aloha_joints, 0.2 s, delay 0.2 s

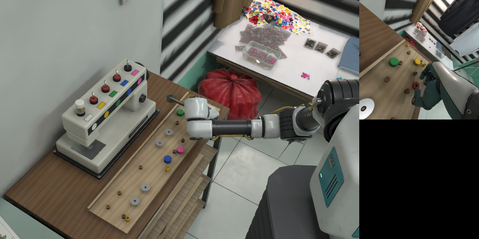R joints -5 31 89 -1 -102 117, 281 -524 25, 0 0 -100, -49 -87 -1, 16, tips 17 25 106, 17 68 108, 7 44 74, -10 40 66, -21 39 60. Torso joints 390. Base. Camera 439 495 1207, -5 -66 -75, -100 0 7
[-0.081, 0.549, 1.558, -0.017, -1.774, 2.050, 0.17, 0.017, 0.025, 0.106, 0.017, 0.068, 0.108, 0.007, 0.044, 0.074, -0.010, 0.040, 0.066, -0.021, 0.039, 0.060, 0.390, 0.000, 0.000, 0.000]

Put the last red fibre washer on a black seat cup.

[-0.063, 0.519, 1.497, -0.053, -1.735, 2.040, 0.12, 0.018, 0.030, 0.106, 0.018, 0.063, 0.108, 0.007, 0.044, 0.074, -0.010, 0.040, 0.065, -0.021, 0.039, 0.060, 0.390, 0.000, 0.000, 0.000]
